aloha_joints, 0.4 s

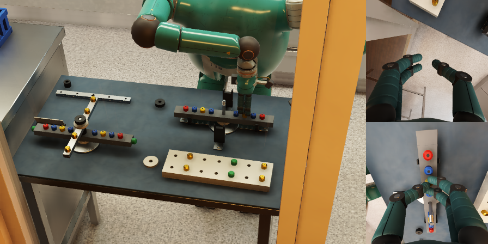R joints 134 30 -85 102 104 -80 100, 388 86 70, 0 0 -100, 100 -1 0, 0, tips 0 -2 141, 12 9 147, -12 2 143. L joints 134 81 -93 93 -72 89 -121, 554 296 152, 4 0 -100, -94 -34 -3, 19, tips 0 19 145, 12 -17 147, -12 -17 146. Torso joints 342. Base. Camera 1830 213 1303, -73 -17 -66, -19 98 -4
[2.333, 1.415, -1.619, 1.621, -1.262, 1.553, -2.109, 0.15, 0.000, 0.019, 0.145, 0.012, -0.017, 0.147, -0.012, -0.017, 0.146, 2.335, 0.530, -1.484, 1.788, 1.810, -1.395, 1.746, 0.00, 0.000, -0.002, 0.141, 0.012, 0.009, 0.147, -0.012, 0.002, 0.143, 0.342, 0.000, 0.000, 0.000]

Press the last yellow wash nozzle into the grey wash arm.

[2.335, 1.415, -1.618, 1.620, -1.262, 1.555, -2.108, 0.15, 0.000, 0.018, 0.145, 0.012, -0.017, 0.147, -0.012, -0.017, 0.146, 2.342, 0.533, -1.478, 1.785, 1.820, -1.409, 1.740, 0.02, 0.000, -0.013, 0.145, 0.012, 0.013, 0.146, -0.012, 0.012, 0.146, 0.341, 0.000, 0.000, 0.000]
